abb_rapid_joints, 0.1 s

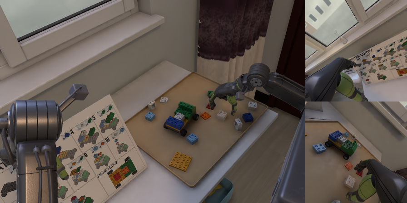R joints -18 40 23 128 41 -79 13, 360 -385 53, 0 1 -100, 100 -6 0, 69, tips 15 4 125, 23 89 125, 6 89 126, -10 40 66, -22 39 59. L joints 95 48 -59 97 70 -98 42, 532 248 366, 0 0 -100, -100 0 0, 96, tips 15 12 123, 21 -106 124, 4 -106 125, -13 -107 122, -28 -104 102. Torso joints 372. Base. Camera 116 385 835, 45 -59 -67, -84 -53 -9
T_ROB_R: MoveAbsJ [-17.7,40.3,23.0,128.1,41.1,-78.7,12.8], vmax, fine, tool0;
T_ROB_R: g_MoveTo 69.3;
T_ROB_R: Set_thumb [15.2,4.5,124.5];
T_ROB_R: Set_index [23.5,88.7,125.5];
T_ROB_R: Set_middle [5.9,88.9,125.6];
T_ROB_R: Set_ring [-10.2,40.0,66.2];
T_ROB_R: Set_little [-21.8,38.7,59.1];
T_ROB_L: MoveAbsJ [94.8,48.1,-59.4,97.0,69.9,-97.6,41.9], vmax, fine, tool0;
T_ROB_L: g_MoveTo 96.0;
T_ROB_L: Set_thumb [15.1,12.0,123.1];
T_ROB_L: Set_index [21.1,-105.6,124.2];
T_ROB_L: Set_middle [4.0,-106.2,125.3];
T_ROB_L: Set_ring [-12.5,-106.9,121.5];
T_ROB_L: Set_little [-28.1,-104.4,102.2];
Set_torso [371.7];
Set_base [0.0,0.0,0.0];

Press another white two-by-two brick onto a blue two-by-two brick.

T_ROB_R: MoveAbsJ [-17.9,39.9,22.6,127.8,40.6,-78.2,12.6], vmax, fine, tool0;
T_ROB_R: g_MoveTo 47.4;
T_ROB_R: Set_thumb [15.2,14.8,124.5];
T_ROB_R: Set_index [23.5,76.7,125.5];
T_ROB_R: Set_middle [5.9,76.9,125.6];
T_ROB_R: Set_ring [-10.3,40.2,65.5];
T_ROB_R: Set_little [-21.5,38.8,59.2];
Set_base [0.1,0.0,0.0];
